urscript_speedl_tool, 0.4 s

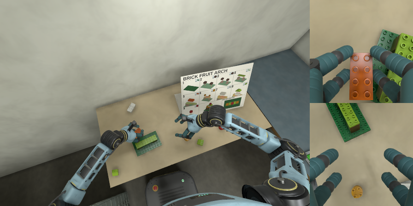R 110 758 230, -57 82 2, 2 0 100, 57, tips 19 -37 131, 19 36 131, -19 36 131, -19 -36 131. L -118 835 239, 41 82 40, 70 0 -71, 20, tips 19 18 131, 19 -18 131, -19 -21 132, -19 22 132. Base. Camera 1708, -2 89 45, 100 3 0

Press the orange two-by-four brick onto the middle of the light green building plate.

speedl(in_tool([0.000, 0.000, 0.000, 0.00, 0.00, 0.00]), a=5) # right
rq_move(125) # right
set_thumb([0.000, 0.000, 0.000]) # right
set_index([0.000, 0.000, 0.000]) # right
set_middle([0.000, 0.000, 0.000]) # right
set_ring([0.000, 0.000, 0.000]) # right
speedl(in_tool([0.030, 0.122, 0.004, -0.36, 0.00, 0.52]), a=5) # left
rq_move(207) # left
set_thumb([0.000, 0.000, 0.000]) # left
set_index([0.000, 0.000, 0.000]) # left
set_middle([0.000, 0.006, -0.003]) # left
set_ring([0.000, -0.005, -0.003]) # left
set_base([0.000, 0.000, 0.000])
